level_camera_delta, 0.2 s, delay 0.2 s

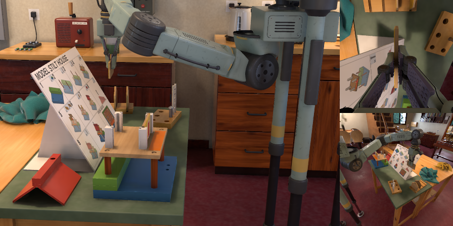R -197 300 1514, -1 100 1, 100 1 1, 5. Base. Camera 510, 0 30 95, 100 -1 0

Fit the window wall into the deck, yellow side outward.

R528478404500503499495 B500500500
